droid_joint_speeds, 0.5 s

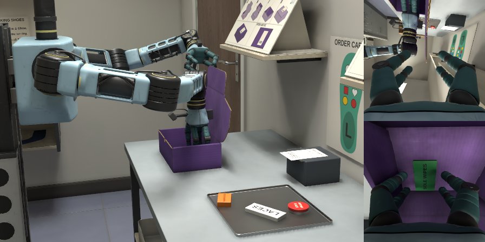R joints 79 20 -88 83 -101 87 154, 509 -41 851, 1 0 -100, 0 100 0, 63, tips 19 -40 131, 19 40 131, -19 40 131, -19 -39 131. L joints 71 40 -50 64 -49 84 27, 586 137 1088, -4 -94 -34, 99 -1 -11, 52, tips 19 34 131, 19 -34 131, -19 -34 131, -19 34 131. Torso joints 657. Base. Camera 120 -1535 1326, 22 95 -24, 97 -23 -3

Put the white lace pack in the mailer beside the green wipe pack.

[0.08, 0.63, 0.16, 0.57, 0.15, 0.18, 0.30, 0.53, 0.000, 0.011, 0.000, 0.000, -0.012, 0.000, 0.000, -0.012, 0.000, 0.000, 0.013, 0.000, 0.00, 0.00, 0.00, 0.00, 0.00, 0.00, 0.00, 0.53, 0.000, 0.000, 0.000, 0.000, 0.000, 0.000, 0.000, 0.000, 0.000, 0.000, 0.000, 0.000, 0.000, 0.000, 0.000, 0.000]
